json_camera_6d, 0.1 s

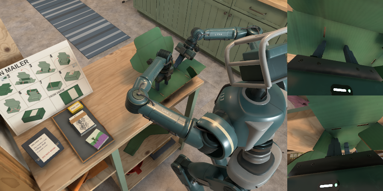R 187 -175 1264, -50 78 38, 67 63 -40, 0. L 101 -56 1202, 1 63 78, 75 -52 40, 57. Base. Camera 1761, -2 -63 -77
{"right": {"position": [0.187, -0.175, 1.264], "rotation": [0.552, -0.051, 0.832, 0.665, 0.629, -0.403], "gripper": 0.000}, "left": {"position": [0.101, -0.056, 1.202], "rotation": [-0.657, -0.580, 0.481, 0.754, -0.518, 0.404], "gripper": 0.057}, "base": [0.000, 0.000, 0.000]}

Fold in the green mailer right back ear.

{"right": {"position": [0.174, -0.166, 1.269], "rotation": [0.555, -0.061, 0.830, 0.666, 0.629, -0.400], "gripper": 0.005}, "left": {"position": [0.102, -0.051, 1.206], "rotation": [-0.659, -0.578, 0.481, 0.752, -0.523, 0.402], "gripper": 0.057}, "base": [0.000, 0.000, 0.000]}
